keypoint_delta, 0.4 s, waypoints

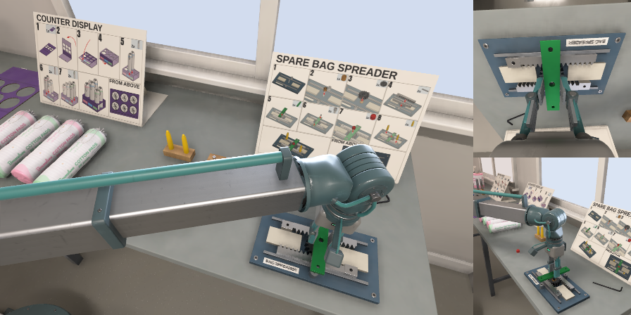R 196 547 249, 0 100 0, -95 0 30, 27. Base. Camera 617, 1 75 66, 100 -2 0

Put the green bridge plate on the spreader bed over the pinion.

R500503500489500503511500496 B500500500
